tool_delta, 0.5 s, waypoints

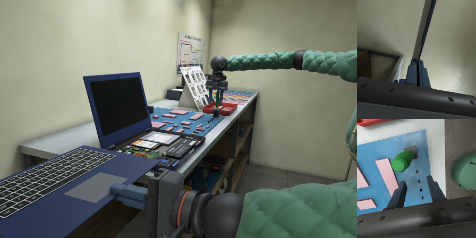R 216 246 1458, 0 100 0, 94 0 -34, 45. L -98 254 456, -93 0 37, 0 -100 0, 3. Base. Camera 343, 1 23 97, 100 -6 0

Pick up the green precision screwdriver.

R509498500500500504500 L500501500499500500497 B500500500
